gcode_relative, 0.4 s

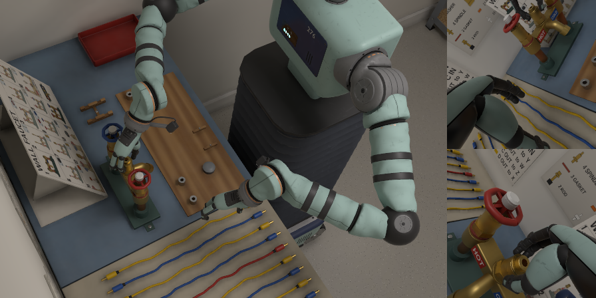R 561 9 164, 0 -1 -100, 94 35 -1, 31, tips 12 18 104, 21 60 105, 5 62 106. L 412 239 153, 0 0 -100, -94 34 0, 71, tips 13 2 105, 20 -81 105, 5 -81 105. Base. Camera 813 694 1458, -32 -40 -86, -86 50 9

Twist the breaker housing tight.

T1 G91 G1 X0.6 Y0.1 Z0.2 A0.0 B-0.4 C21.6 S8.4
T1 M100 (thumb) 1.9 16.0 -5.2
T1 M100 (index) -0.6 -7.6 -2.3
T1 M100 (middle) -0.3 -7.4 -3.0
T2 G91 G1 X0.1 Y0.4 Z-0.1 A0.0 B0.0 C0.0 S71.1
